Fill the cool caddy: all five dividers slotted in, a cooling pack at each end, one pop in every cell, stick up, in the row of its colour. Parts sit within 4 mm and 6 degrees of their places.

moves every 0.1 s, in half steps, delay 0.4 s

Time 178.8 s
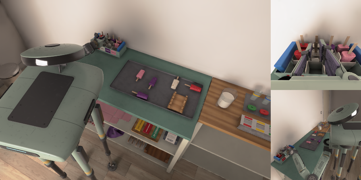C552 R438752580540526588591500458021e346755469

R494482476498498500507
R499474452492494504500
R509474430482490508500
R525482410472484512500
R539494396462476514500
R553504391456472513500
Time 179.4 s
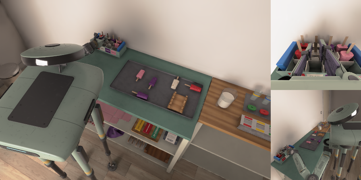C552 R437750578540527588591499459022e345754468

R557508389452470511500
R559512391452466509500
R559512391452464507500
R559512393452462505500e609404565
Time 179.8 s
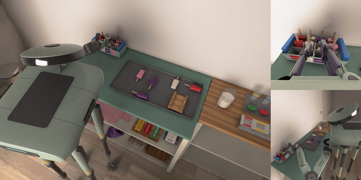C552 R442746560528545585595499470028e345740471

R561510389452460501500e604382539
R559508391456458497500e598410529
R561508391456458493500e594458533
R563510389456456489500e586484535
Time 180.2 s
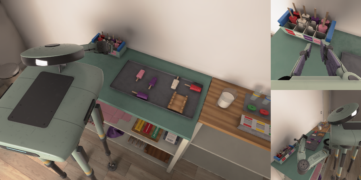C552 R456749534503576565600499496028e368716492

R563510389458454485500e574496529
R563508387462454484500e564500523
R563508391464454482500e554506519
R565508391468452480500e550514519
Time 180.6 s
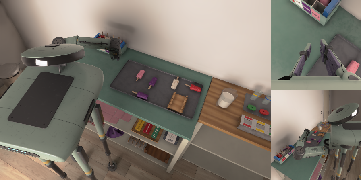C552 R467751514491591541597500523028e383704497

R567508389470450478500e546520519
R565508391474450478500e538510512
R563508391476450476500
R557510403482456478500
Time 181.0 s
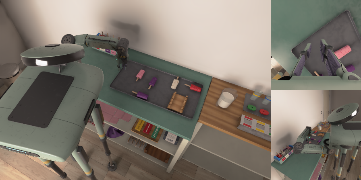C552 R482753488494599509582499557028e399704503

R549516419486462480500
R537526440490472486500
R522532464492482490500e512500500
R510528484
